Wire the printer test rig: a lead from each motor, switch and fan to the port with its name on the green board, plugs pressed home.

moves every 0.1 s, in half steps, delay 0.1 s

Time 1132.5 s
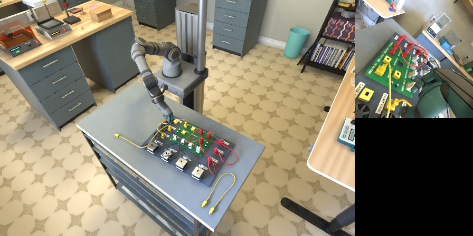C547 R478703434499600501558501418020t513517604i513562605m505537565e439651529

R383468505509536514500e498482520
R370484505510538515500
R366492506511540520500
R369496506509538524500
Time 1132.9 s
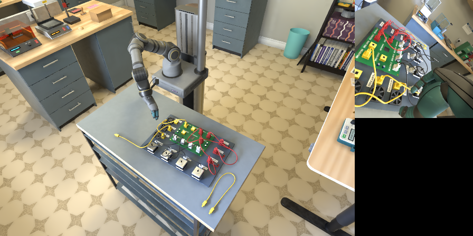C547 R456696435492599508538510408020t513517604i513562605m505537563e439647533

R370496505509538526500
R371494507510536531500
R373496505511534532500
R377496504512530534500
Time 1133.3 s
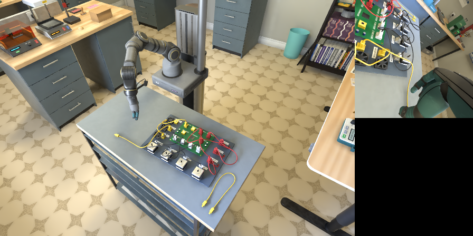C547 R435695436482597515516519403020t513517604i513562605m505537563e441646532

R390498504512526531500
R412498502511522527500
R440498502508514519500
R469498500
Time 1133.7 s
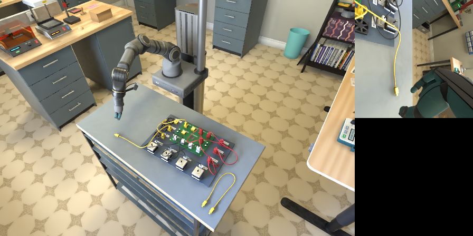C547 R415695438468591527495527404020t513517604i513562605m505537563e444649527

R488500502501502504500
hold
hold
R484498508498502504500
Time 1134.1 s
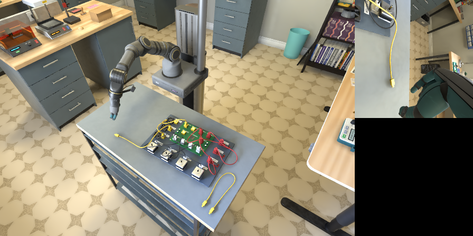C547 R411695438465589529491528404020t513517604i513562605m505537563e444650525

R463496517495506507500
R428492532492512512500e477490532
R406488543490516516500
R390486551488518520500
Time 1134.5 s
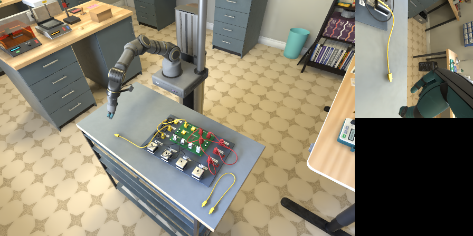C547 R403694441462588528485525404020t513517604i513562605m505537563e441648530

R386486554488518520500
R383488556489520522500
R382488555489520522500
R384488553490520523500
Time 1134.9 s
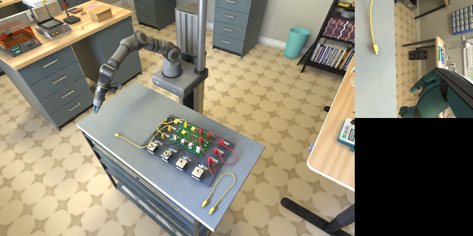C547 R385692449455585527474516405020t513517604i513562605m505537563e439646535

R389488551490520523500
R410490542494518521500e485508510
R434492530494514515500
R461496516
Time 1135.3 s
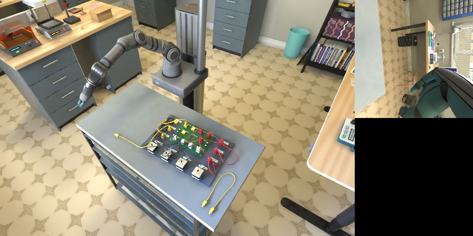C547 R364689459447579529459506409020t513517604i513562605m505537563e436647538

hold
R497500503501500502500
hold
hold
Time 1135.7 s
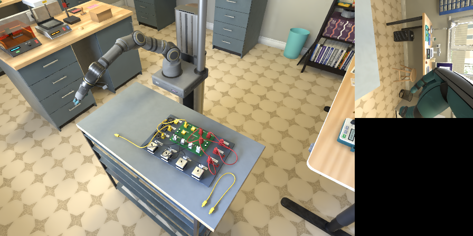C547 R361689460446579529457504410020t513517604i513562605m505537563e435648539

hold
hold
B500503500
B500514500
R502498499 B500529500
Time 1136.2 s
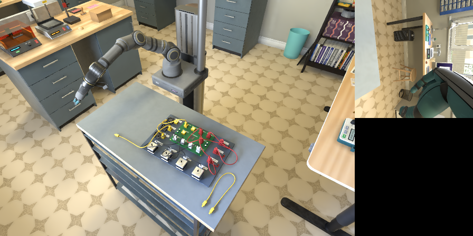C547 R361689460445578530457504410020t513517604i513562605m505537563e435647538

B500543501
B500554501
B500561501
B500563501
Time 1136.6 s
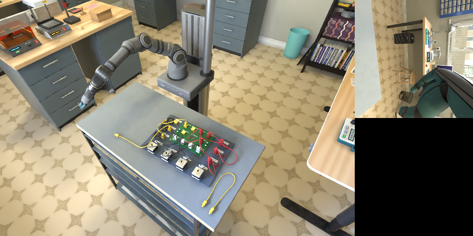C547 R376689448445578529458504410020t513517604i513562605m505537563e453647524

B500560501
B500553501
B500542501
B500528500
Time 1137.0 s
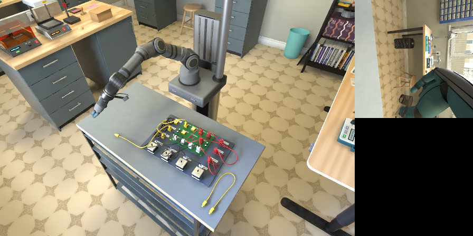C547 R395689433445578529458504409020t513517604i513562605m505537563e470647511

B500513500
hold
hold
hold
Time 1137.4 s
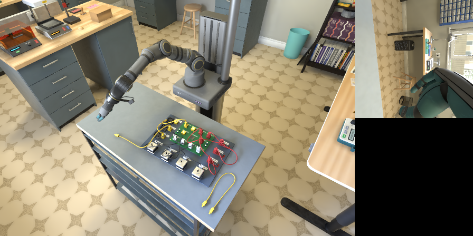C547 R398689430445578529458504409020t513517604i513562605m505537563e472647509

hold
hold
hold
R513510497501500504500t500502500i500498500
R529522492502500509500m500500499
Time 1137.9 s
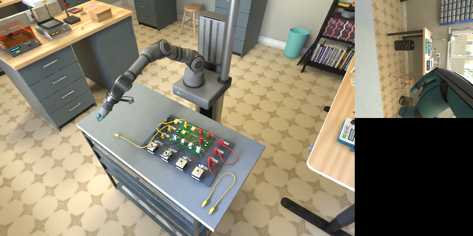C547 R398689430445578529458504409020t513517604i513562605m505537563e472647509

R556542483505500516500t500508499i501493499m500500498
R575558475505500522500t500501500i500499500m500500499
R587574474507500525500t500507499i500494499m500500499
R585580475506498523500t500498501i500502501m500500501
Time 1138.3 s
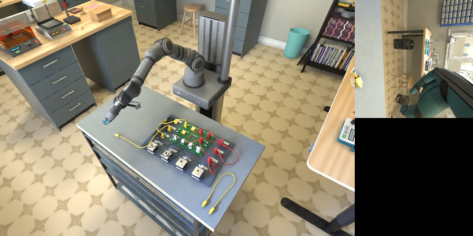C547 R406695427439573531457503410013t513522604i513557605m505537562e477644507

R565586481505500519500i500501501e517514463
R541586487504500515500e504526466
R516574497
R501552502
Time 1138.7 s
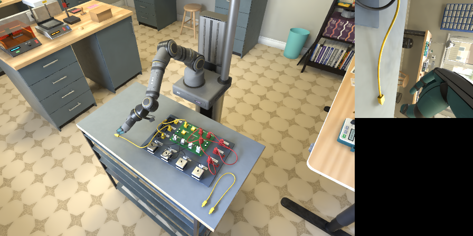C547 R418710424430563533457500409015t513520605i513559606m505537562e481645501

R495526504
hold
hold
hold
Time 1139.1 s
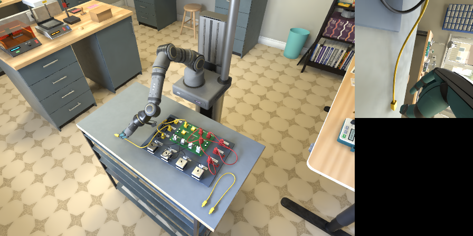C547 R419717424429562533458500409015t513520605i513559606m505537562e480647499

R493502503
R483506508
R470514514500500503500
R463520517
R463524517
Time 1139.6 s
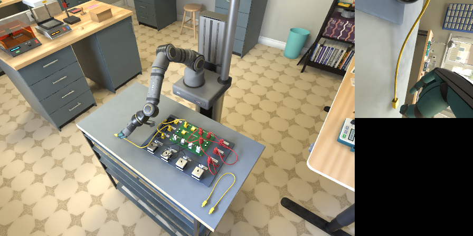C547 R415718425428561533458500409015t513520605i513559606m505537562e479648499

R468524515
R479524509
R489524506501498502500
R494520502
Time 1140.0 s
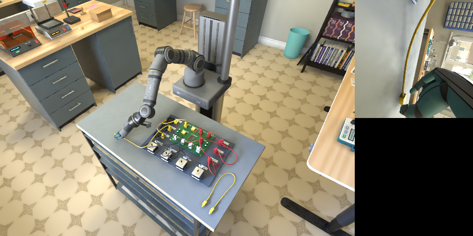C547 R410723428428561533458500409015t513520605i513559606m505537562e477650499

R497514503
hold
hold
hold
Rt500507500i500493500
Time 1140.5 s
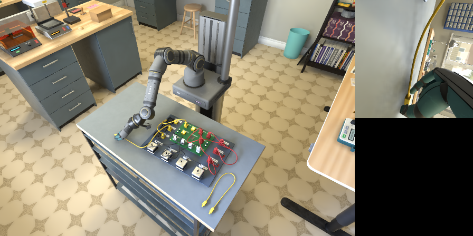C547 R410725428427560533458500409015t512520605i513559606m505537562e476652499

hold
hold
Rt501506499i501492499
Rt501506499i501492499
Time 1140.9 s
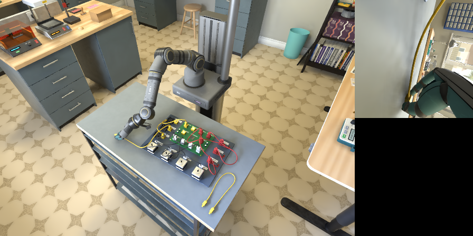C547 R410725428427560533458500409006t512527605i513553606m505537562e476652499

hold
Rt500501500
Rt500504499i501493498m500500499
Rt501509497i502488496m500500497
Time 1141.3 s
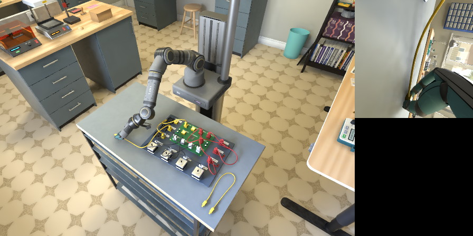C547 R410725428427560533458500409002t512529605i513550606m505537562e476652499

Rt502513495i503485494
R500498500m500500497
R500490500t502513495i503485494m500500497
R506476501t501513496
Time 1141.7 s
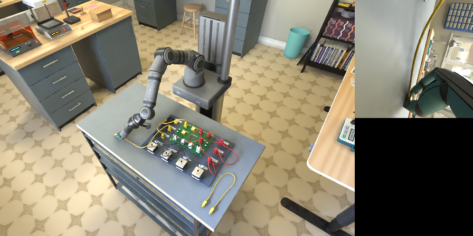C547 R410725428427560533458500409000t513530604i514549606m505537559e476652499

R513456503t501511497i501488496m500500497
R521446504t501507498i500492497
R524448504t501506499i499493498m500500498
R520462502m500500498
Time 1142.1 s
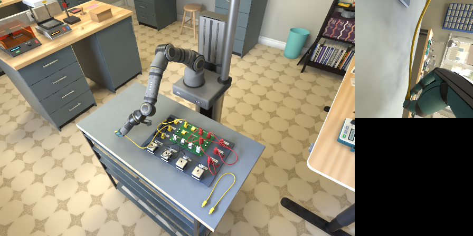C547 R412718428427560533458500409001t512529604i514549606m505537556e478648500

Ri501493498
R503492500
hold
hold
R506494501498504494500
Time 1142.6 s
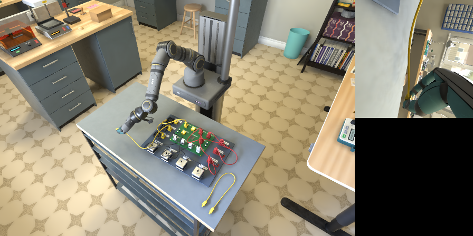C547 R414714428427560533458500409002t512529605i513549606m506537555e480645502

R511490501494508487500
R518484501488512479500e497492515
R525480503485516471500e495488519
R531474503481518467500
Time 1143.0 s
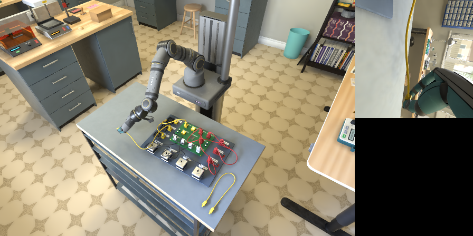C547 R416713428433566534455500411002t512529605i513549606m506537555e480644503

R532472502480520465500
R532474502478520466500
R532474502478520466500
R534474504475520466500
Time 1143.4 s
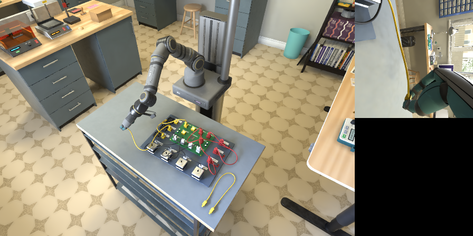C547 R423708429454583531443499418002t512529605i513549606m506537555e480640508

R535474505475520466500t502507498
R535474505475520469500
R537474504475522469500
R538474506473522470500
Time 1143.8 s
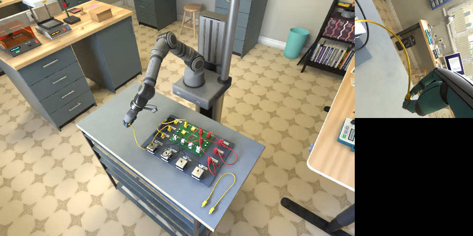C547 R429705429473594523435500424001t513529605i513549606m506537555e481637511

R536476507472522471500
R536474507470522473500
R539474507470522473500e513478536
R542474507470524475500e519476536
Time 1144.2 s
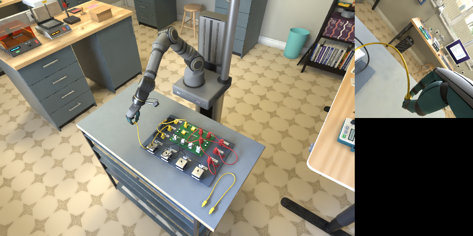C547 R437701429492599509425500434001t513529605i513549606m506537555e483633517

R543474506468524477500
R543474506470524478500
R545476508468524479500
R547478508469526481500
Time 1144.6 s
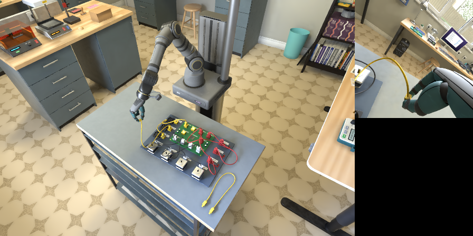C547 R445696430507599489416500445001t513529605i513549606m506537555e487628523

R550484508468526482500
R553488506469528484500
R555492507469530487500
R559494506470532488500
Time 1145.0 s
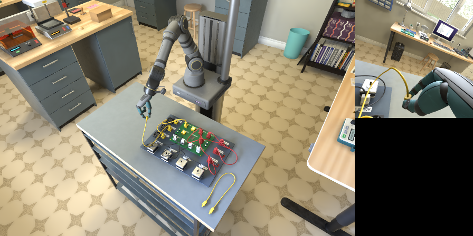C547 R454693431514594468408500460001t513529605i513549606m506537555e498623527

R563498505470532491500
R566500506471534493500
R570500508474534493500
R575500507478538495500
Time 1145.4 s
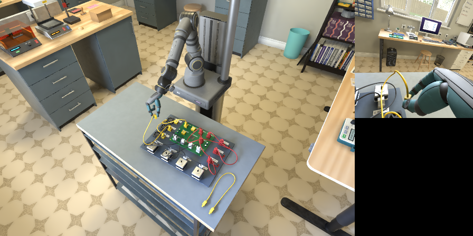C547 R465692431511585449402500479001t513529605i513549606m506537555e511620529

R579502506479540496500
R582502503484542500500t500507498
R584502502487544500500
R587500502493544501500t500508497
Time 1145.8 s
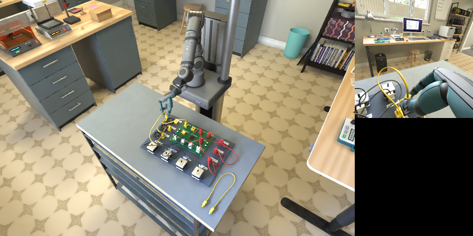C547 R479692432499578437400500502001t513529605i513549606m506537555e519619530

R585500501496544501500t500509497i501491497
R568500502499534498500t500511496i501490496m500500499
R545502502502524499500t501512496i502489496e479510458
R528506503502516499500t501513495i502487495e513506472
